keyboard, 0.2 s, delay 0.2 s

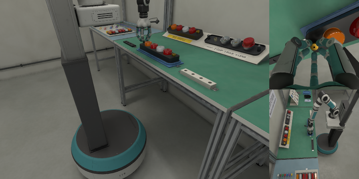R 56 286 1155, 0 100 0, -78 0 -63, 27, tips 0 -22 147, 21 -7 147, 12 17 147, -13 18 147, -20 -7 146. Base. Camera 1167, -3 53 85, 100 6 0

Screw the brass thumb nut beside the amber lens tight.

> f5 e7 x8 thumb 0 4 0 index -4 1 0 middle -2 -3 1 ring 2 -4 0 little 3 1 1
